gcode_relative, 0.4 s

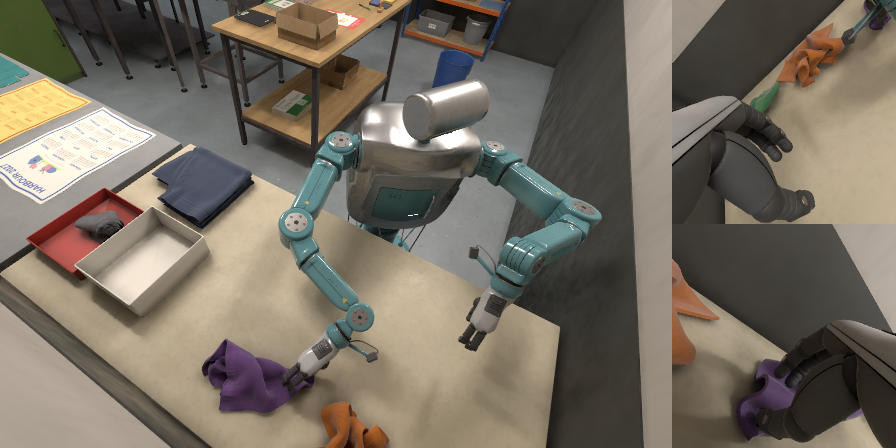R 727 -331 828, 27 -39 -88, 50 -73 47, 38, tips 16 22 124, 21 74 126, 4 75 126. L 635 71 953, 0 0 -100, -88 47 0, 46, tips 15 -17 124, 21 -77 125, 4 -77 125. Base. Camera 900 -304 1684, -61 6 -79, 1 100 7

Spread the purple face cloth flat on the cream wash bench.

T1 G91 G1 X-17.0 Y10.8 Z-0.3 A1.5 B1.4 C0.1 S45.8
T1 M100 (thumb) -0.6 -2.0 -0.7
T2 G91 G1 X0.0 Y0.0 Z0.0 A0.0 B0.0 C0.0 S45.3
